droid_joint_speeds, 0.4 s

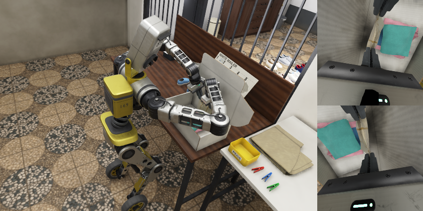R joints 99 56 -92 119 81 -79 -29, 453 -193 958, 35 9 -93, 94 4 35, 3. L joints 108 7 -102 96 86 -64 1, 450 -92 957, 34 -24 -91, -94 -3 -35, 3. Torso joints 355. Base. Camera -395 -924 1824, 41 64 -64, 87 -48 8

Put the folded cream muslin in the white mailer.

[0.00, 0.06, -0.14, 0.13, 0.06, 0.04, 0.07, 0.98, -0.08, 0.00, -0.03, 0.12, 0.01, 0.02, 0.13, 0.99, -0.008, 0.000, 0.000, 0.000]
